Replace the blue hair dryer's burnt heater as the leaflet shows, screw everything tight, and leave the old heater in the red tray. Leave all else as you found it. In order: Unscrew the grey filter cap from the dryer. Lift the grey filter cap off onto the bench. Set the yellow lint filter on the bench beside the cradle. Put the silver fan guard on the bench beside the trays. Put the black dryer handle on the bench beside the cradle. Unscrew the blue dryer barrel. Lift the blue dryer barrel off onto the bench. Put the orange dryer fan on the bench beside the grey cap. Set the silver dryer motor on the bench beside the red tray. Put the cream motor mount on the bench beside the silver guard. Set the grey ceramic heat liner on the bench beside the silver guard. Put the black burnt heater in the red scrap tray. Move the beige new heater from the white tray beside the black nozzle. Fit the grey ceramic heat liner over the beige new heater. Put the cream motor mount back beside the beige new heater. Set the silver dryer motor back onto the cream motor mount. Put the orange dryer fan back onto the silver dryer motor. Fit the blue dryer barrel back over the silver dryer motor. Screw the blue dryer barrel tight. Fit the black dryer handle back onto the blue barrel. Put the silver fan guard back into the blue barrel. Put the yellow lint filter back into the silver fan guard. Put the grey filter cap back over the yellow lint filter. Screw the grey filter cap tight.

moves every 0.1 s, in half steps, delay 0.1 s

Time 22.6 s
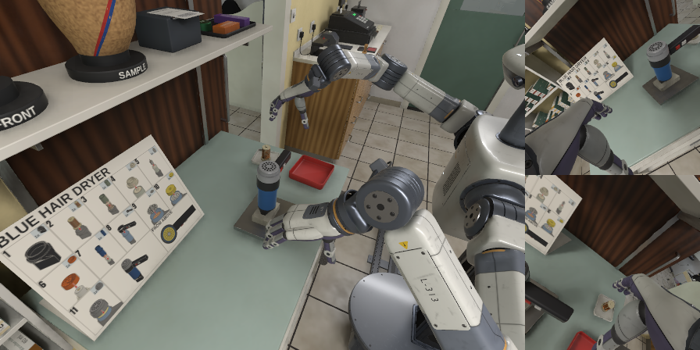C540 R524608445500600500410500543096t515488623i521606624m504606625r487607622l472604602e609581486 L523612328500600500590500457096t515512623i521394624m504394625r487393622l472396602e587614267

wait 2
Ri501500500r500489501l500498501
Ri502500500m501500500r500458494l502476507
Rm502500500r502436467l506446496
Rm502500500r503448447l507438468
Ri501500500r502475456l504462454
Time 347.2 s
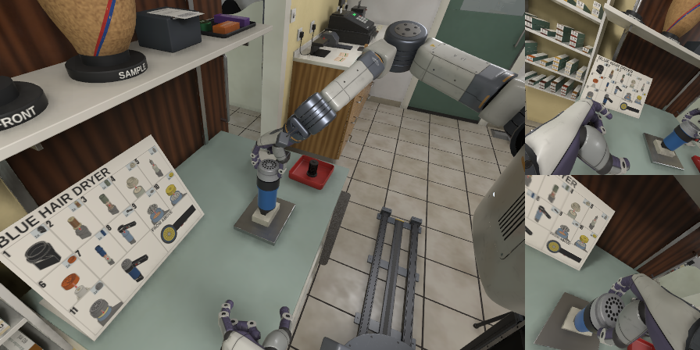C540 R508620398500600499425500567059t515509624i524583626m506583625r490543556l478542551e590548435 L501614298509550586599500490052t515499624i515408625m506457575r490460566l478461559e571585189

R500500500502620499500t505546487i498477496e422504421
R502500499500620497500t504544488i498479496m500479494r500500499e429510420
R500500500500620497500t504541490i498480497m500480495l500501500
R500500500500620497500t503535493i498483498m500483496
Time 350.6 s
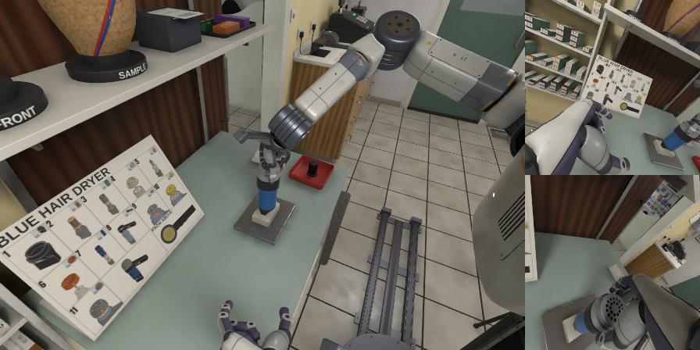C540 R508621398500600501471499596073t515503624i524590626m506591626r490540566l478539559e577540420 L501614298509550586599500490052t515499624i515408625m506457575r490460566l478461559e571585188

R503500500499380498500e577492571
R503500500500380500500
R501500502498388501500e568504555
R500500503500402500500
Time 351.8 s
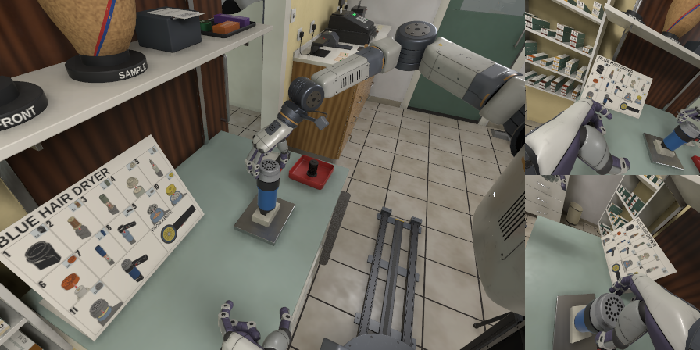C540 R508620398500600500414500450073t515503624i524590626m506591626r490540566l478539559e600551443 L501614298509550586599500490052t515499624i515408625m506457575r490460566l478461559e571585188

R499502498500408500500
R499502498500396500500
R500502500500386500500e418532443
R499500498500380500500
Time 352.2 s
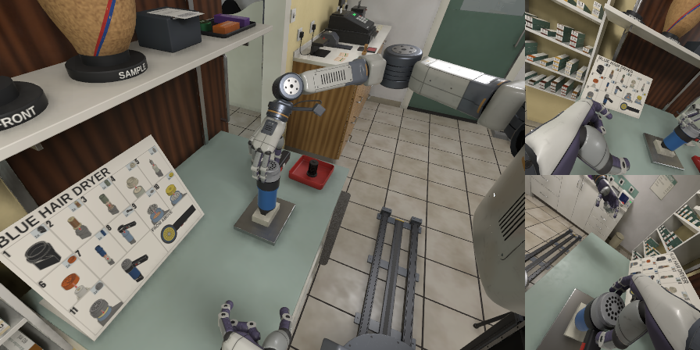C540 R508621398500600500456500410073t515503624i524590626m506591626r490540566l478539559e594563440 L501614298509550586599500490052t515499624i515408625m506457575r490460566l478461559e571585189

R499498498501382502500
R499500498502386499500
R500500500502398499500e416492398
R500500500503418498500
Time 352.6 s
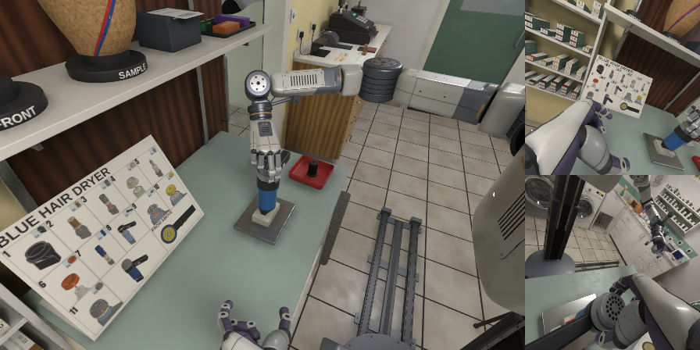C540 R508621398499600499532499405073t515503624i524590626m506591626r490540566l478539559e576566424 L501614298509550586599500490052t515499624i515408625m506457575r490460566l478461559e571585189

R500498500503442500500t500511500i500491500m500489500
R501498502503470500500t500506501i500499500m500498500
Rt501522499i499491500m500490499r500501498l501500498
R500500503t502538492i498484498m500484496r500500497
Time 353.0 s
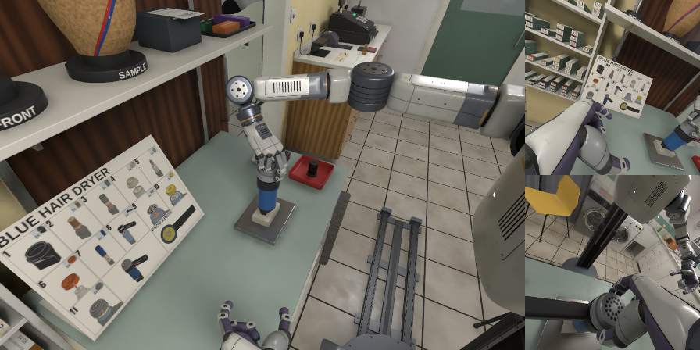C540 R508620398500600499568499426062t515508624i524586626m506585626r490540566l478539559e568565412 L501614298509550586599500490052t515499624i515408625m506457575r490460566l478461559e571585188

Rt504550484i498474496m500474493l501500497
Ri498474496r500500497
R500500500502510499500t505550481i498470494m500470491r500500497l500500498
R500500500503532500500t504546484i497473495m500472492l500500498
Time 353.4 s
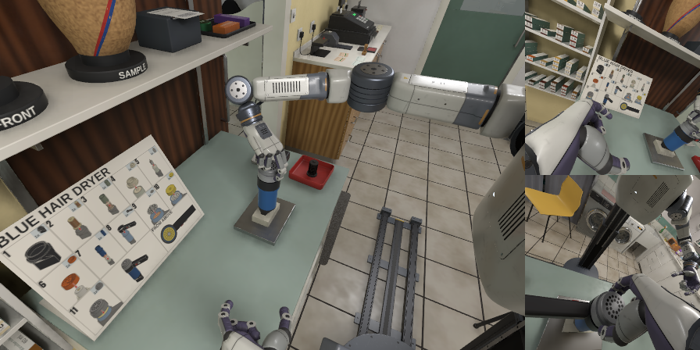C540 R508621398500600500568500427057t515513625i524585626m506586625r491540563l479539557e567565411 L501614298509550586599500490052t515499624i515408625m506457575r490460566l478461559e571585188

R501500502501562502500t504539489i497478497m500478495r500500497l500500498
R501500502498588501500t503532492i497483498m499483496l501501498
R501500502498606501500t503524496i498488499m500487498r500500497l500501498e583498600
R501500502498616501500t502515498i498492500m500491499l500501498
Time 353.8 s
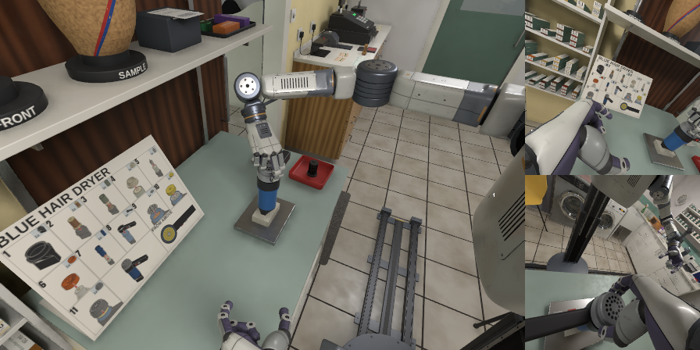C540 R508621398500600501539501408058t514512625i525584625m506585625r491540559l479540554e574566422 L501614298509550586599500490052t515499624i515408625m506457575r490460566l478461559e571585188

R501500502501620502500t502511499i499494500m500494500r499501498l500500498e599480592
R500500500501620502500t502509499i499496500m500495500l500501498
R500500500500612503500t502514499i499493500m500491499l500501499e577458553
R500500500500600503500t503526496i498487499m500486498r500502500l500501500e559442534
